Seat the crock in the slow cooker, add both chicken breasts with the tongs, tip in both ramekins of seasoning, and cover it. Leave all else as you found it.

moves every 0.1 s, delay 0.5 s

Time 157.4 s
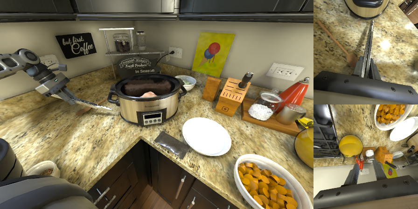C538 R616540266515571569402500521040e617546172 L401582360542591507507504400017e384530285 E528538

L496507539507466494500
L497507536507468495500
L498508532506471495500
L499515522505480497500
L501523512503490499500
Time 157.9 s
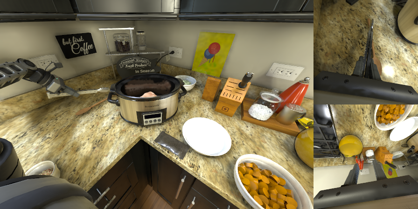C538 R616540266515571569402500521040e617546172 L389588384543581540566502425016e389534294 E528538

L501527505501496499500
L501525501
L501520500
L501514500500500501540
L501507500500500501540
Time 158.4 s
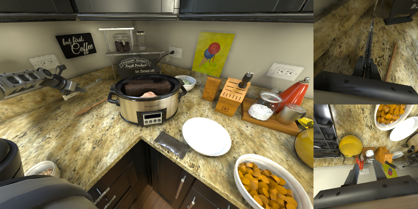C538 R616540266515571569402500521040e617546172 L386593402520572566596500471017e390536297 E528538

L501503499500501500540
L500500500500501500531
hold
hold
hold
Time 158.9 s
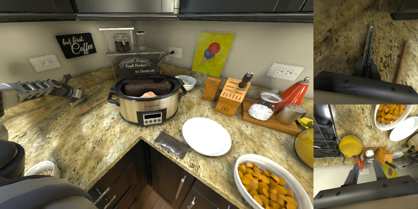C538 R616540266515571569402500521040e617546172 L387605403518571568597500475017e393540300 E528538

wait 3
L500485500
L500469500
L501461501502503505500
L504464502504508511500
L507473504507515519500
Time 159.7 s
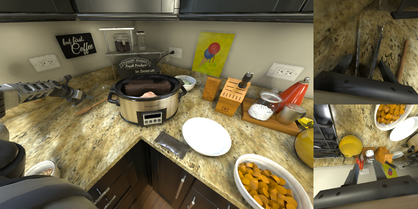C538 R616540266515571569402500521040e617546172 L387606403518571568596500474078e393540301 E528538

L511481507509521527500
L517482509512525532500
L523479510514526534500
L529476510515527533500
L535474510516528532500
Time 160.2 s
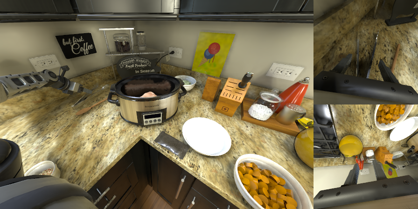C538 R616540266515571569402500521040e617546172 L388592403516571569595509469078e390535296 E528538

L543471509518528532500
L551467508519527530500
L556466506519526528500
L558467504520525525500
L559468500520523522500
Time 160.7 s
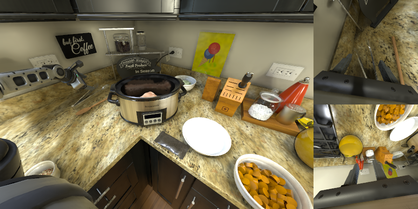C538 R616540266515571569402500521040e617546172 L398580408511561578552564443078e388534294 E528538

L559468496519521520500
L559468493519520519500
L559469491519520517500
L558470487519519515500
L558470483520517514500
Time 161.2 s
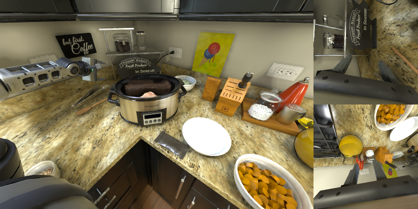C538 R616540266515571569402500521040e617546172 L425563412525540588481591463078e389534295 E528538

L558470480520517513500
L557471479520517512500e509499513
L555472476521516512500e510497513
L554472472521516511500
L554473467521516510500
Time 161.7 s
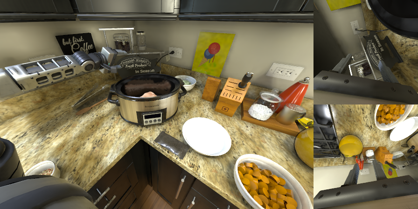C538 R616540266515571569402500521040e617546172 L457546407548521585445583511078e392535299 E528538

L552474465522515509500
L550475463522515508500
L549476461523515507500
L547476457524514506500
L545478454525514506500
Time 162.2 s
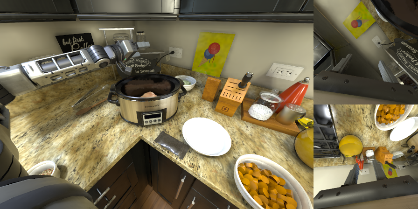C538 R616540266515571569402500521040e617546172 L488530395569503572439555557078e397535306 E528538

L543479452525514505500
L541480450526514504500
L539483448528514503500
L537485446529514502500
L535486444531514501500
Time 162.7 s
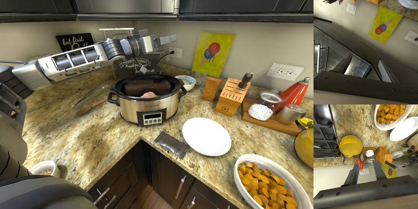C538 R616540266515571569402500521040e617546172 L515516374587489548453515587078e405535313 E528538

L534489442533513500500
L532494442537513498500
L531499443540513497500
L530508451543511496500
L528516461544509496500
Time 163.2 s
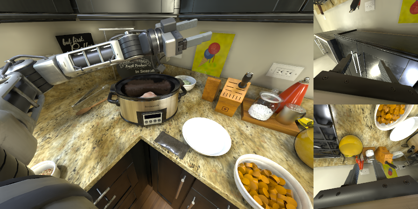C538 R616540266515571569402500521040e617546172 L537506346596479515478465591078e415533320 E528538

L527528475544506497500
L526537488544504497500
L525547501543503499500
L523552511541502501500
L518550516535501503500
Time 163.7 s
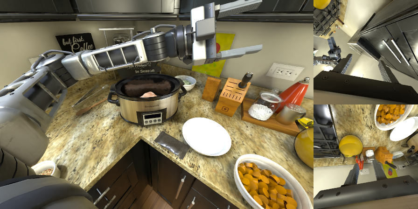C538 R616540266515571569402500521040e617546172 L554504316595479476493413548078e432532327 E528538

L513544517529500504500
L509532515521500503500
L506521510513500502500
L503511505506500501500
hold
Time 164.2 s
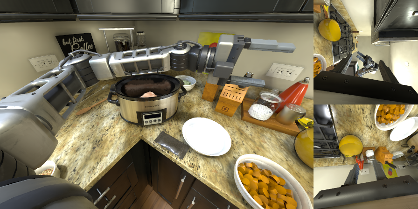C538 R616540266515571569402500521040e617546172 L568525311592503460491405471078e446532329 E528538

hold
L500500500
E502500
E519498
E547496
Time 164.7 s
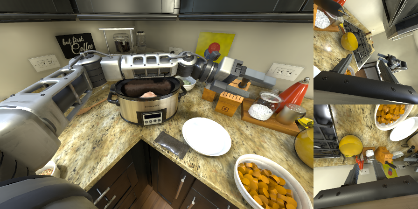C538 R616540266515571569402500521040e617546172 L573541317591521463494420440078e451532330 E528538

E574494
E586493
E575494
E548496
hold
hold
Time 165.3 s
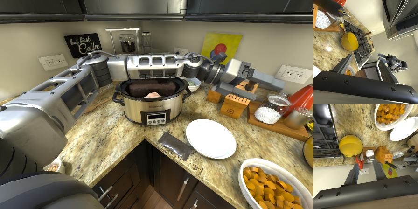C538 R619540258520571568404500528040e613546164 L579541312588521457490420441078e458532333 E532538

hold
hold
hold
hold
hold
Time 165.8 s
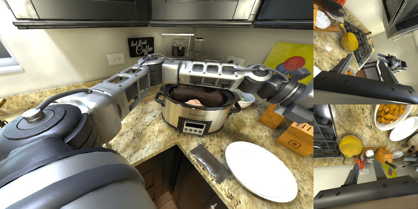C536 R622541217541571558419500558040e586547130 L603542281569521431471420447078e496533340 E551536

B496500500
B490500500
B483500500
B477500500
B471500500
B466500500
B461500500
B455500500
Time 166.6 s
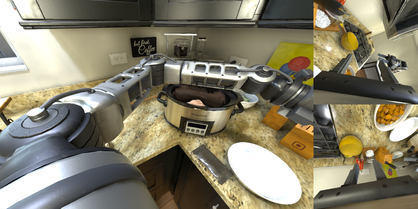C536 R622541215542571557419500559040e584547129 L603542280568521430470420448078e497533340 E552536

B450500500
B446500500
B442500500
B438500501
B435500501
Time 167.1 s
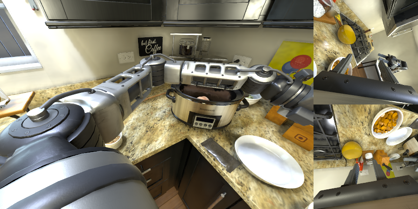C536 R622541215542571557419500559040e584547129 L603542280568521430470420448078e497533340 E552536

B432500500
B430500500
B429500500
B427500500
B426500500
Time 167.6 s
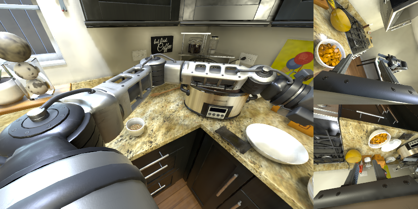C536 R622541215542571557419500559040e584547129 L603542280568521430470420448078e497533340 E552536

B426500500
B427500500
B428500500
B430500501
B432500501
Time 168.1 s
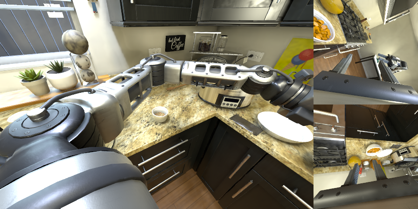C536 R622541215542571557419500559040e584547129 L603542280568521430470420448078e497533340 E552536

B434500500
B437500500
L500500500 B440500500
B444500500
B449500500
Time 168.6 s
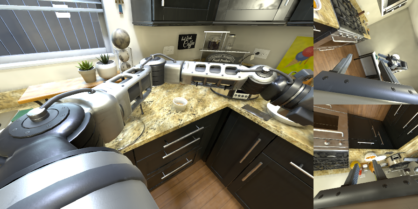C536 R622541215542571557419500559040e584547129 L603542280568521430470420448078e497533340 E552536

B454500500
B458500500
B463500500
B469500500
B476500500
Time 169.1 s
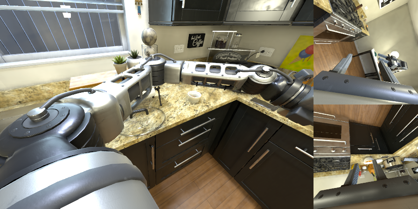C536 R622541215542571557420500559040e584547129 L603542280568521430470420448078e497533340 E552536

B482500500
B488500500
B493500500
hold
hold
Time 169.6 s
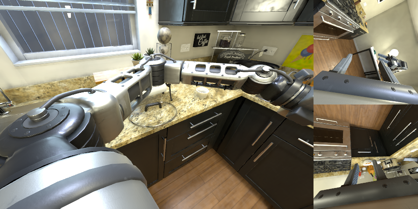C536 R622540215542571557420500559040e585547129 L603542280568521430470420448078e498533341 E552536

L498500502
L488498508504499500500
L476496516508497501505
L463494525511496501500
L455493531513495501506
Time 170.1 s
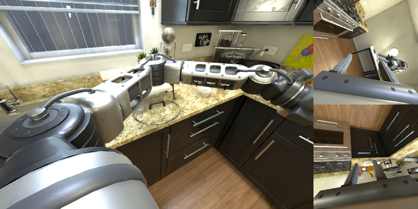C536 R622541215542571557420500559040e584547129 L603542280568521430470420448078e497533340 E552536

L451492533515495501500
L451492533516495502504
L451493534515495502500
L450493534515495502503
L450492535515494502500
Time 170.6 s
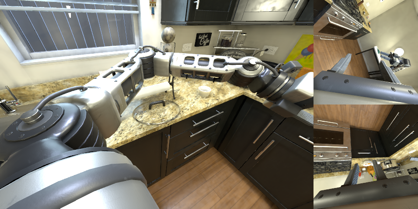C536 R622541215542571557419500559040e584547129 L594541286570528435473426439083e486526344 E552536

L450492535516494502503
L450492535516495502500
L451492535515495502504
L450491535515495502500
L450491535516495502503
